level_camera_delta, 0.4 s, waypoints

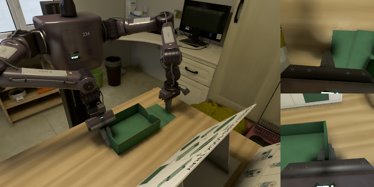R -107 574 492, 41 77 -49, -76 0 -65, 6. L 164 583 738, 0 100 0, -77 0 -64, 0. Base. Camera 1395, 2 56 83, 100 -3 0

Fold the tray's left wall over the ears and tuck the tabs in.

R502510499500500499500 L500493499501500499500 B500500500
